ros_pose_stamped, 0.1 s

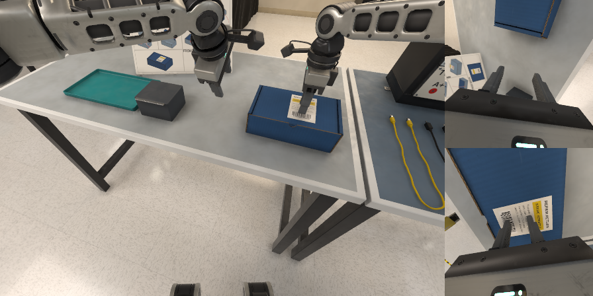R 562 -243 94, 0 0 -100, 93 -36 0, 34. L 566 -10 171, 47 -18 -86, -81 31 -50, 60. Base. Head -1 50. Camera 117 -1 433, 65 -1 -76, -2 -100 0
right_pose: {position: {x: 0.5615, y: -0.2428, z: 0.0944}, orientation: {x: 0.824, y: 0.567, z: -0.001, w: 0.000}}
right_gripper: {position: 0.0335}
left_pose: {position: {x: 0.5658, y: -0.0104, z: 0.1706}, orientation: {x: -0.547, y: 0.796, z: -0.214, w: 0.148}}
left_gripper: {position: 0.0604}
base: {forward: 0.0000, left: 0.0000, turn_left: 0.000}
head: {pan: -0.017, tilt: 0.869}

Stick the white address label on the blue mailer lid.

right_pose: {position: {x: 0.5468, y: -0.2373, z: 0.0893}, orientation: {x: 0.824, y: 0.567, z: -0.002, w: -0.001}}
left_pose: {position: {x: 0.5658, y: -0.0104, z: 0.1708}, orientation: {x: -0.547, y: 0.795, z: -0.214, w: 0.149}}
